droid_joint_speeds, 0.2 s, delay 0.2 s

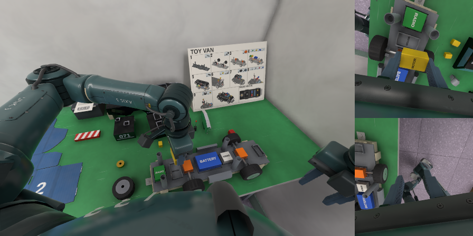R joints 104 74 -104 139 -89 87 105, 304 -263 154, 1 0 -100, -66 -76 -1, 42. L joints 80 34 -88 125 -99 92 36, 330 85 114, 1 0 -100, 82 57 0, 49. Torso joints 382. Base. Head 16 46. Camera 107 22 512, 67 19 -72, 27 -96 0

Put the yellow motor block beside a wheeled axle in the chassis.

[0.00, 0.01, 0.00, 0.00, 0.00, 0.00, 0.00, 0.62, -0.10, 0.00, -0.10, -0.01, -0.16, -0.07, 0.01, 0.65, 0.000, 0.000, 0.000, 0.00, 0.00, 0.00]
